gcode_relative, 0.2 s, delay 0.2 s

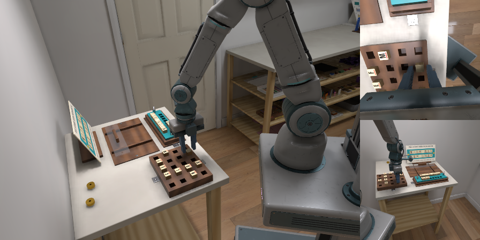R 420 -8 58, 0 0 -100, -80 -60 0, 29. Base. Camera 243 714 615, 23 -83 -51, -97 -22 -8

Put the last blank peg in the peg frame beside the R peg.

G91 G1 X0.0 Y0.0 Z-1.7
